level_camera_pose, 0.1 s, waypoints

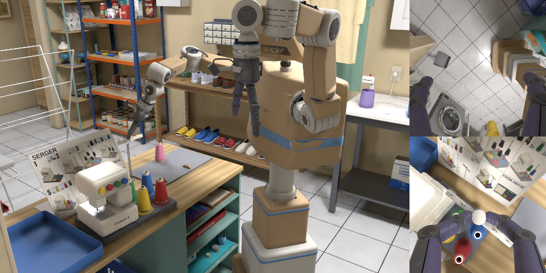R -331 587 1508, -50 86 6, 11 -1 99, 14, tips 0 -14 145, 0 17 145. L 90 292 840, 0 100 0, -23 0 97, 126, tips 0 75 146, 0 -74 147. Base. Camera 906, -1 37 93, 100 2 0
R417647627450586506511499599014t500500500i500500500 L522573460500600500477500597126t500500500i500500500 B500500500

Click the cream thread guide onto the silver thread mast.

R415648627450587506510499599000t500528483i500459474
